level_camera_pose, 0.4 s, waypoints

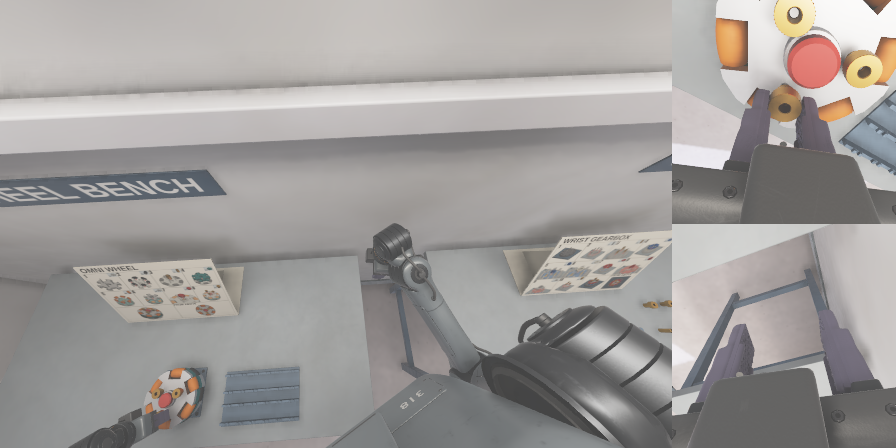R 129 690 176, 0 100 0, 7 0 100, 56. L -521 838 -246, 0 100 -1, 90 1 44, 25. Base. Camera 1807, 0 91 42, 100 0 0
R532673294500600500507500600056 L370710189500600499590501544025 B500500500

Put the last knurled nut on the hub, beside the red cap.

L370711189500600499590501544014
